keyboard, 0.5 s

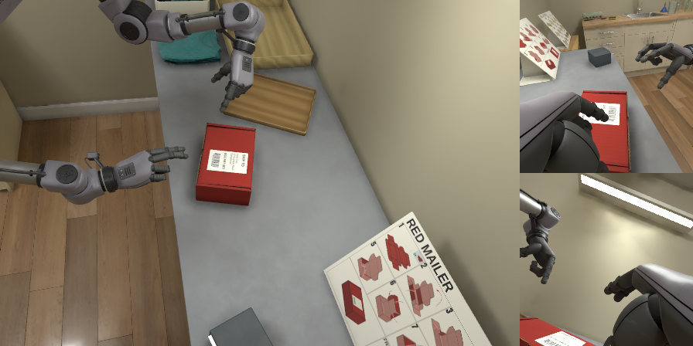R -134 827 616, 73 53 44, 59 -81 2, 96, tips 15 -12 123, 26 105 124, 5 106 126, -11 40 66, -27 38 59. L -18 794 861, -49 87 -9, -35 -10 93, 72, tips 15 12 123, 26 -105 124, 5 -44 74, -11 -40 66, -27 -38 60. Base. Camera 986, 10 80 59, 99 -12 0

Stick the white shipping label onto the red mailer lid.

esc
